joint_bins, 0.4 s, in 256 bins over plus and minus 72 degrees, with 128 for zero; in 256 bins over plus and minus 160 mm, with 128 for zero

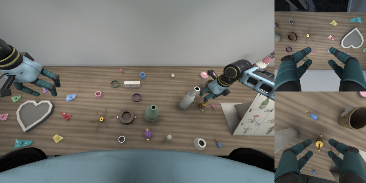R joints 44 74 -66 99 75 -72 95, 423 -394 104, 0 0 -100, 34 -94 0, 42, tips 19 -29 131, 19 29 131, -19 28 131, -19 -29 131. L joints 94 90 -81 134 99 -99 -46, 332 320 329, 0 0 -100, 0 100 0, 45, tips 19 31 131, 19 -30 131, -19 -30 131, -19 30 131. Torso joints 782. Base. Head 0 60. Camera 119 0 685, 50 0 -87, 0 -100 0

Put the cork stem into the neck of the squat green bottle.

124 124 126 124 124 133 128 96 128 128 128 128 128 128 128 128 128 128 128 128 128 128 128 128 128 128 128 102 128 128 128 128 128 128 128 128 128 128 128 128 128 128 128 128 128 128
